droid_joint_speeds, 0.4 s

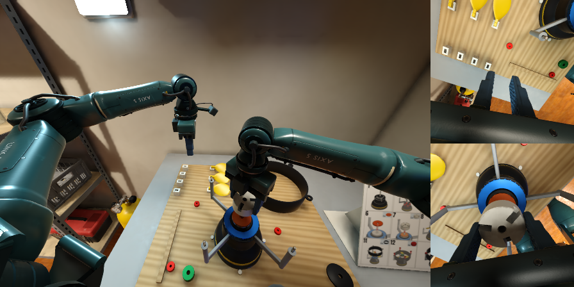R joints 90 8 -84 99 -89 96 114, 373 44 233, -1 0 -100, -39 -92 0, 63. L joints 103 52 -91 98 -81 99 -18, 470 261 291, -1 0 -100, -90 -44 0, 24. Torso joints 433. Base. Camera 113 32 581, 79 30 -54, 35 -94 0

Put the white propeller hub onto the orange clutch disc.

[-0.14, 0.01, -0.13, 0.01, -0.16, -0.13, 0.00, 0.52, 0.00, 0.00, 0.00, 0.00, 0.00, 0.00, 0.00, 0.78, 0.000, 0.000, 0.000, 0.000]
